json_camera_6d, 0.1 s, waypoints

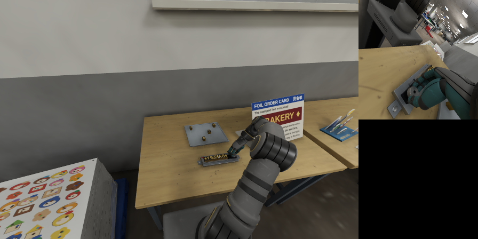R 313 196 686, -1 77 64, -94 22 -27, 18, tips 13 23 104, 20 55 106, 5 53 105. Base. Camera 626, 0 -78 -63
{"arm": {"position": [0.313, 0.196, 0.686], "rotation": [0.343, 0.601, -0.722, -0.939, 0.215, -0.267], "gripper": 0.018, "thumb": [0.013, 0.023, 0.104], "index": [0.020, 0.055, 0.106], "middle": [0.005, 0.053, 0.105]}, "base": [0.000, 0.000, 0.000]}

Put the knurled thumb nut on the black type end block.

{"arm": {"position": [0.315, 0.195, 0.685], "rotation": [-0.358, 0.597, -0.718, -0.934, -0.232, 0.272], "gripper": 0.003, "thumb": [0.014, 0.039, 0.099], "index": [0.018, 0.046, 0.103], "middle": [0.004, 0.044, 0.101]}, "base": [0.000, 0.000, 0.000]}
